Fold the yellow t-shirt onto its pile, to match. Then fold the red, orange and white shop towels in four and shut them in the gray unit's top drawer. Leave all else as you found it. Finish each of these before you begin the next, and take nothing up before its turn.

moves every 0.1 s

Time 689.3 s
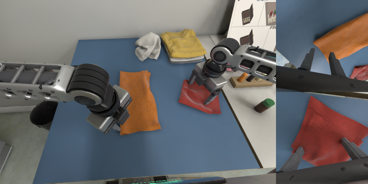C555 R566617333500600500535500406100e614550280 L489599293517598508554483582038e408545291 E495555

R500501498500520500500 L499503500498487498500
R500501498500519499500 L500503499498487498500
R500501498499519499500 L500503499497487497500
R499501499499519500500 L500503499497487497500
R500501499500520500500 L499503500497487498500
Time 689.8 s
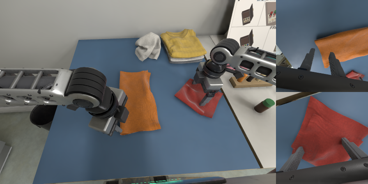C555 R566616333500600500500500400100e614551280 L489601293520598508532486594038e406549289 E495555

R500501499500520500500 L499502500497487498500
R500501498499519500500 L499503500497487498500
R499501499499519500500 L500503499497487498500
R500501499500519500500 L500503499498487498500
R500501498500519500500e501498500 L500503499497487498500
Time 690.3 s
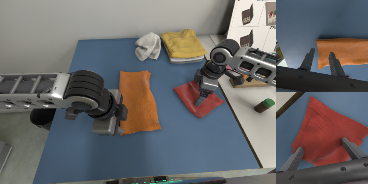C555 R566617332500600501465501406100e614552279 L489602293521597508508490599038e405552286 E495555

R500501498499520500500 L499503499497487498500
R500501499499520500500 L499502500497487498500
R499501499500519500500 L500502500498492499500
R499501498500519500500 L500501500
R500501498499519500500
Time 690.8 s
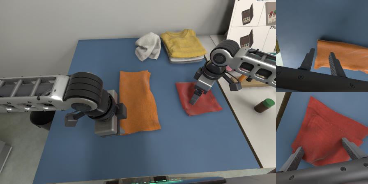C555 R565617331500600500434501425100e614552279 L488603293522597508493493600038e404554285 E495555

R500501499499519500500
R499501499500519501500
R499501499500520501500
R500501498500520500500
R500501499499519500500
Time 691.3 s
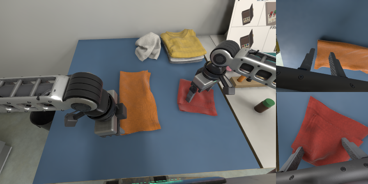C555 R565617331500600500412501453100e614554278 L488603292522597508493493600038e404554285 E495555

R499501499499519500500
R499501499500519500500
R500501498500519501500
R500501498500520501500
R500501499500520500500
